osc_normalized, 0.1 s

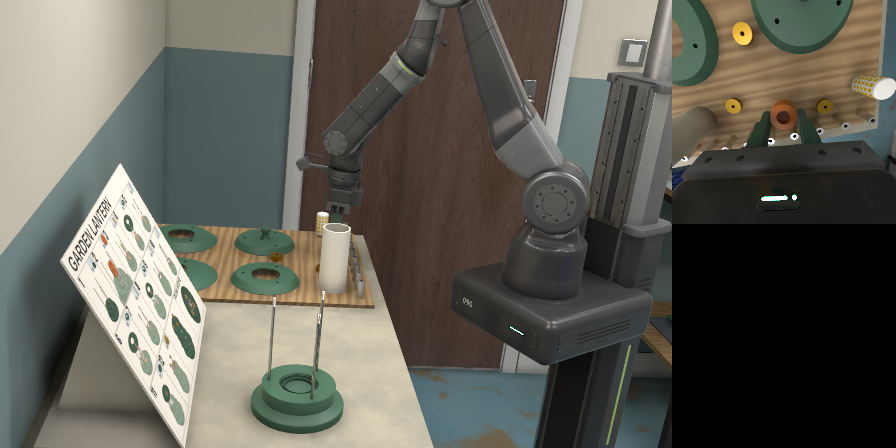R 281 -377 878, 5 -4 -100, -62 -79 0, 37. Base. Camera 1223 917 1478, -56 -76 -34, -82 56 9

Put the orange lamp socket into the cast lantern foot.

[0.033, 0.044, 0.161, -0.001, -0.001, 0.070, 0.49, 0.000, 0.000, 0.000]
